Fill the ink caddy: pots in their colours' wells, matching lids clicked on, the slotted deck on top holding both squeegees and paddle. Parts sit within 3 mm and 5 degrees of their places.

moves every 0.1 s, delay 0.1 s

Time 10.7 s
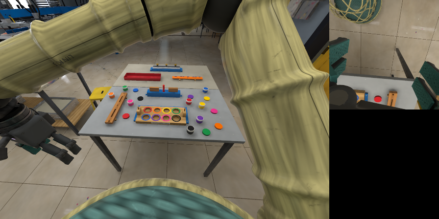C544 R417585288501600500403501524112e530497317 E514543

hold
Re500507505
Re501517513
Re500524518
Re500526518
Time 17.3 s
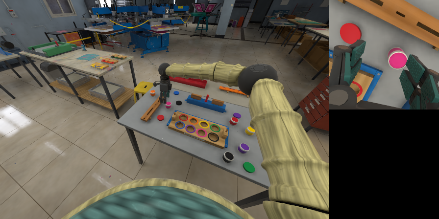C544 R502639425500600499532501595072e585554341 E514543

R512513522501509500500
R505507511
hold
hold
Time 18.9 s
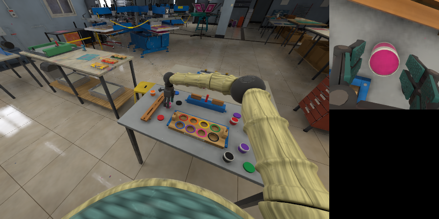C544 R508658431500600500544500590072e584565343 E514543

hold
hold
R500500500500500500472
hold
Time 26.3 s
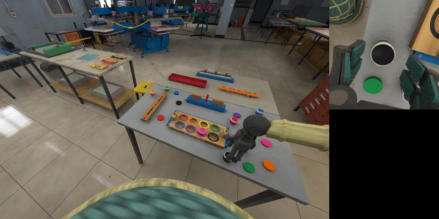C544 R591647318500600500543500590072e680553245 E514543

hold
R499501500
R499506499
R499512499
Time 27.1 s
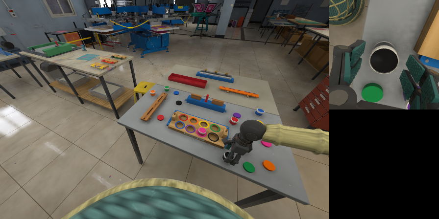C544 R591656317500600500543500590072e680555247 E514543

R499507500
hold
hold
R500500500500500500472
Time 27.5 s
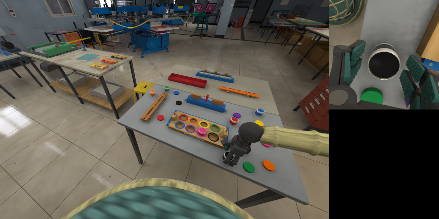C544 R591659317500600500543500590072e680556248 E514543

hold
hold
R499499500
hold
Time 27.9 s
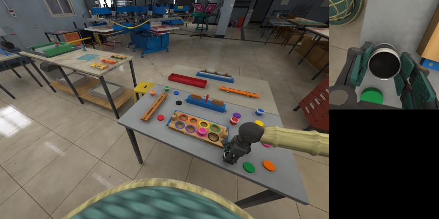C544 R591659317500600500543500590048e680556248 E514543

hold
R500499500500500500494
hold
R499500500
R499500500
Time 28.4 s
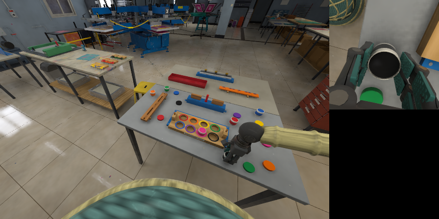C544 R591658317500600500543500590048e680556248 E514543

hold
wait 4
R499498500
hold
R499499500
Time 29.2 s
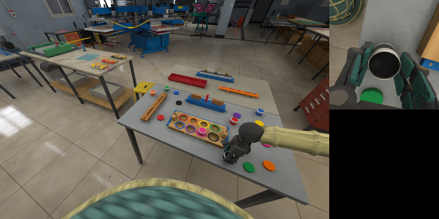C544 R591658317500600500543500590048e680556248 E514543

hold
hold
R498487503500500500490
R497475508e499492499
R493467520e495486510
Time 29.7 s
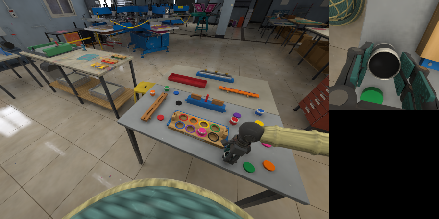C544 R591657317500600500543500590048e679555248 E514543

R490465532e490480523
R487467542e485476533
R486472545e483479536
R487481544e482486537
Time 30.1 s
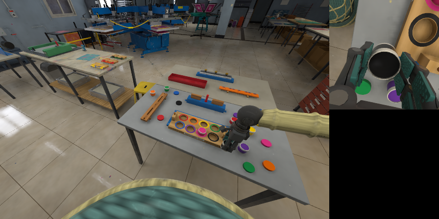C544 R587643330500600500543500590048e675547256 E514543

R488491541
R490506534
R493518525
R496524514
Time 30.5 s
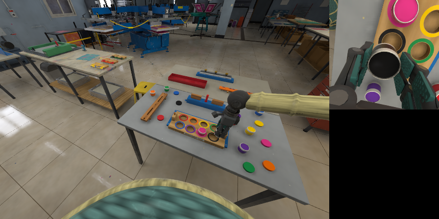C544 R582639347500600499543501590048e668543272 E514543

R498523506
R500515501
hold
hold
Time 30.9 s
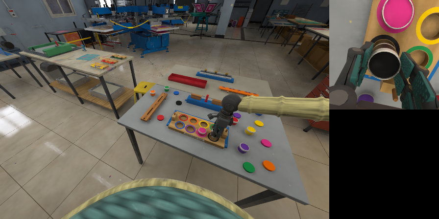C544 R581648351500600500543500590048e666546278 E514543

hold
R499506499
R499513498
R499516499
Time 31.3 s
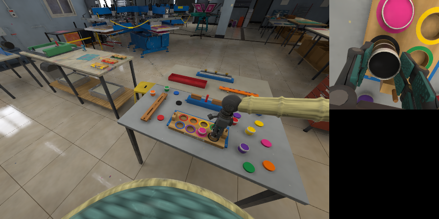C544 R581649351500600500543500590048e666547278 E514543

R499515499
R499513500
R499512500500500500513
R500507500
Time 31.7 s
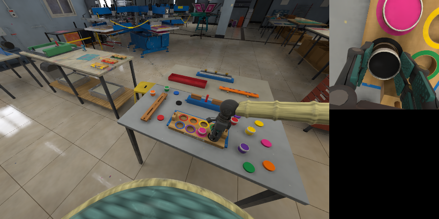C544 R581655351500600500543500590048e666549280 E514543

hold
hold
hold
R499500500
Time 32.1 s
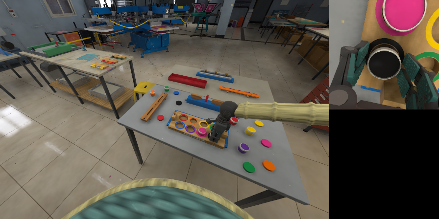C544 R581657351500600500543500590061e665550280 E514543

hold
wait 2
R499486500
R500472499e503490490
R504465497e506489484
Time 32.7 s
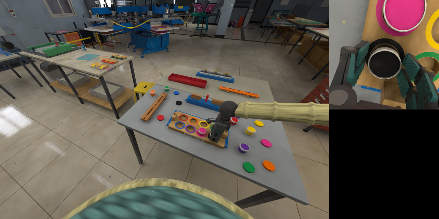C544 R581655351500600500543500590061e665549280 E514543

R510465494500500500511
R522469489
R532475484
R540484479
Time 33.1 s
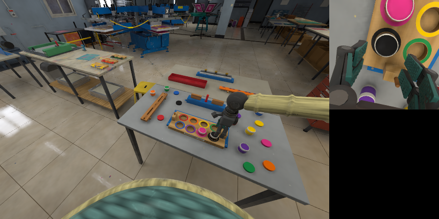C544 R586641348500600500543500590072e670544270 E514543

R545492477
R546500476
R545506476e517521451
R541515478e514523457
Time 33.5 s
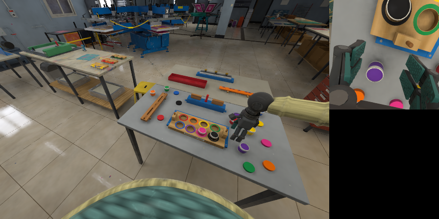C544 R604636339499600500543500590072e678548248 E514543

R535521482e510522466
R523523488e505514480
R511520494e502510493
R503512498e501505499
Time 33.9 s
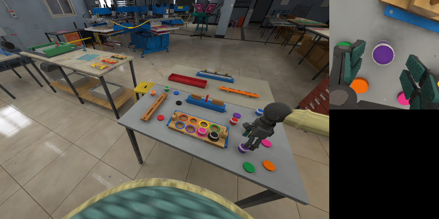C544 R619644331499600500543501590072e682557233 E514543

R500504500500500499500
hold
hold
R499506500
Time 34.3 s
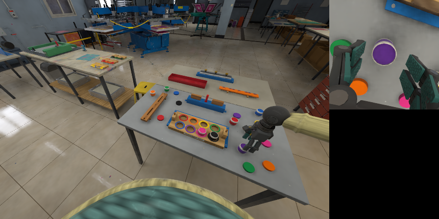C544 R620648331500600500543500590072e683558233 E514543

R499513500
R499519500
R499520501
R499518500
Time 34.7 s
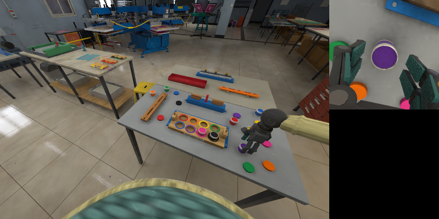C544 R620653331500600500543500590072e683559234 E514543

R499513500
R500507500
hold
hold
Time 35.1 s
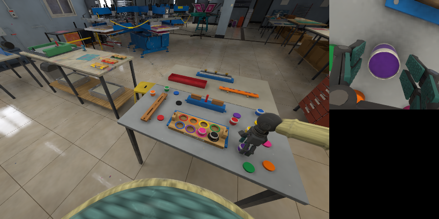C544 R620659331500600500543500590072e682560236 E514543

R499499500500500500472
hold
hold
hold
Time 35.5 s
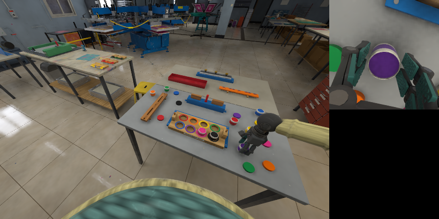C544 R620659331500600500543500590048e683560236 E514543

hold
R500500500500500500494
hold
hold
R499485500500500500490
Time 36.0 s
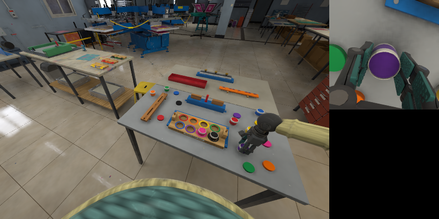C544 R620659331500600500543500590048e683560236 E514543

R497469501
R490456504
R483452507
R473454513
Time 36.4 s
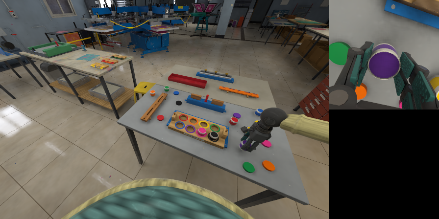C544 R619648332500600500543500590048e682557235 E514543

R465462517e490478530
R458472521e486478541
R454481523e483478546
R452488524e479478550
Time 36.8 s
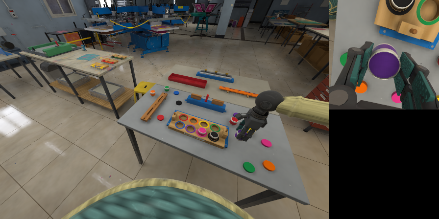C544 R605631338500600500543500590048e678547247 E514543

R450494524e477481550
R450500525e474486552
R450504525e473491551
R450508525
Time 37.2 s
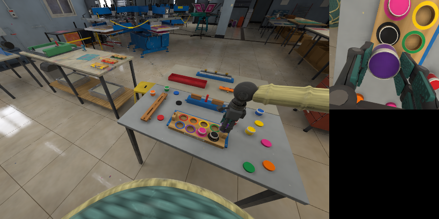C544 R584628349501600499543500590048e668539269 E514543

R452512524
R452516523
R453519523
R456524522
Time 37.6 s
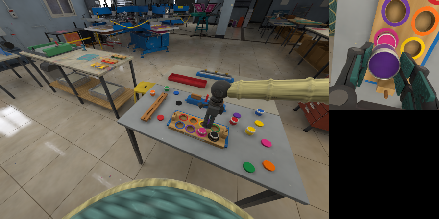C544 R561634360500600499543501590048e650537296 E514543

R462527520e471514538
R474527513
R486523507
R495513503
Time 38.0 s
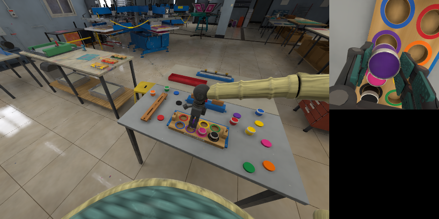C544 R547644367501600499543501590048e642541307 E514543

hold
R500500500
hold
hold
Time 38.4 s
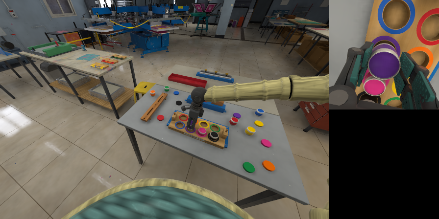C544 R546648368500600500543500590048e640543309 E514543

hold
hold
hold
R501500500
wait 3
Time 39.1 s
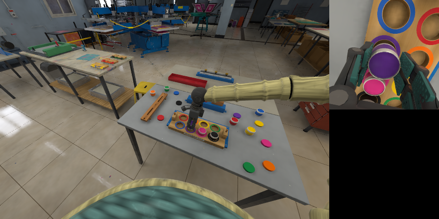C544 R546648368500600500543500590048e640543309 E514543

R499506500
R499512500
R499515500
R499514500
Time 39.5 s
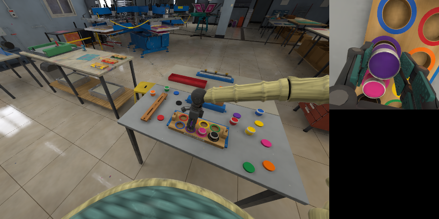C544 R546651368500600500543500590048e640544310 E514543

R499513500
R500512500500500500513
R500507500
hold
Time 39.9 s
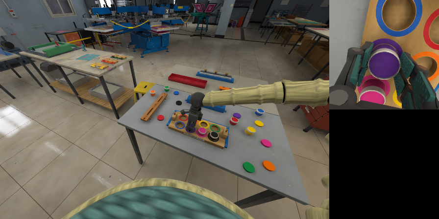C544 R546656368500600500543500590052e639547312 E514543

hold
hold
hold
R500488500
R501476500
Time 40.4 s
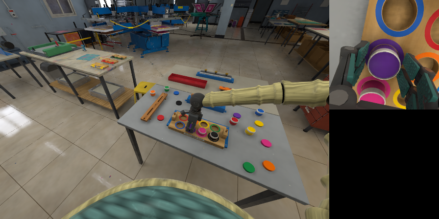C544 R546657368500600500543500590061e639547312 E514543

R507473501
R515480502500500500511
R530487506
R543490509e524502476
